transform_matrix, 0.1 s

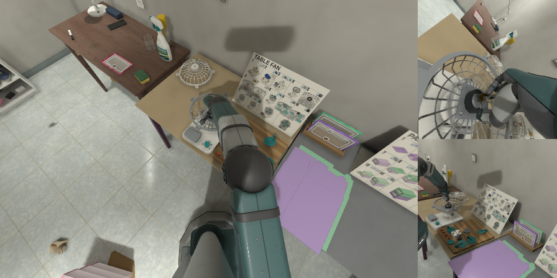R -39 738 152, 22 12 -97, -43 90 1, 10, tips 18 29 108, 18 61 107, 5 46 60. Base. Head 90 65. Camera -57 231 885, 0 42 -91, 100 0 0
matrix: -0.874 -0.435 0.219 -0.039 -0.418 0.901 0.120 0.738 -0.249 0.014 -0.968 0.152; gripper: 0.010; thumb: 0.018 0.029 0.108; index: 0.018 0.061 0.107; middle: 0.005 0.046 0.060
base: 0.000 0.000 0.000
head: 1.570 1.134

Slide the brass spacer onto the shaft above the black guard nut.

matrix: -0.868 -0.441 0.227 -0.038 -0.425 0.898 0.119 0.736 -0.257 0.007 -0.966 0.145; gripper: 0.014; thumb: 0.018 0.025 0.109; index: 0.017 0.065 0.107; middle: 0.006 0.046 0.061
base: 0.000 0.000 0.001
